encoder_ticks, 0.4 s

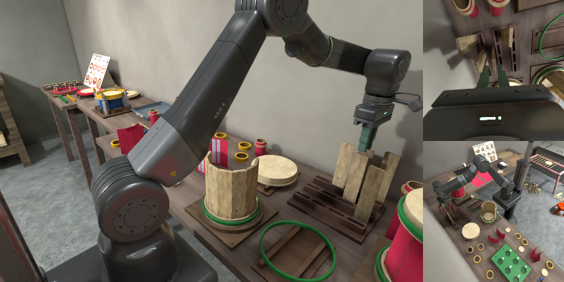R joints 12 52 51 0 77 -95, 680 -196 1069, 0 0 -100, -99 12 0, 17. Torso joints 536. Base. Camera -60 -371 1401, 59 67 -44, 74 -67 -2
2181,2634,2633,2045,2925,972,17,536,0,0,2048

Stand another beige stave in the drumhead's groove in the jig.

2180,2639,2644,2045,2909,973,17,536,0,0,2048
